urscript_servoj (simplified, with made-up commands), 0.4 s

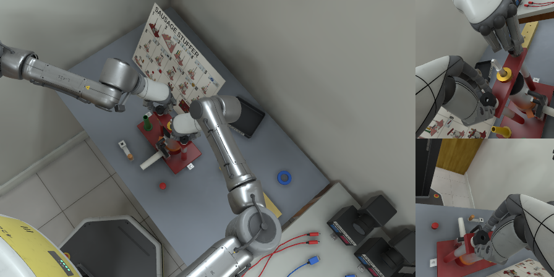R joints 66 27 -69 80 107 -73 -76, 582 14 261, 1 0 -100, -68 73 0, 11, tips 16 32 134, 16 71 135, 8 48 68, -11 46 60. L joints 46 53 -67 113 47 -48 26, 604 144 260, -2 1 -100, -68 74 2, 21, tips 15 -32 134, 26 -70 135, 7 -68 134, -11 -46 61. Torso joints 910. Base. Camera 321 -219 1340, 27 15 -95, 65 -76 7
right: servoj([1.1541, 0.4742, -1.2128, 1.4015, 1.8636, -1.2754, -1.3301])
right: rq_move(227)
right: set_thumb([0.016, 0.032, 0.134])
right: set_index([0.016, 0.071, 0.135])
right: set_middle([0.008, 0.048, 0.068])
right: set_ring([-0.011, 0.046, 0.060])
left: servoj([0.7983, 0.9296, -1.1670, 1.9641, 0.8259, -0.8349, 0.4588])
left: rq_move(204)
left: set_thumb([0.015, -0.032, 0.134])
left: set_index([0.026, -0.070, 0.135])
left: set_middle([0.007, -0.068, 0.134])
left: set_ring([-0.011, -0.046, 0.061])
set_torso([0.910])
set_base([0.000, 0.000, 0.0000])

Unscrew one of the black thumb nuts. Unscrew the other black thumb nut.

right: servoj([1.2621, 0.2401, -1.2626, 1.0854, 1.8527, -1.7434, -2.0538])
right: rq_move(255)
right: set_thumb([0.016, 0.050, 0.128])
right: set_index([0.020, 0.048, 0.127])
right: set_middle([0.007, 0.048, 0.068])
right: set_ring([-0.011, 0.047, 0.060])
left: servoj([0.6279, 0.6952, -1.0274, 1.9992, 0.2785, -1.4214, 1.2463])
left: rq_move(241)
left: set_thumb([0.017, -0.053, 0.127])
left: set_index([0.024, -0.058, 0.132])
left: set_middle([0.006, -0.062, 0.132])
left: set_ring([-0.011, -0.046, 0.060])
set_base([0.000, 0.000, 0.0005])
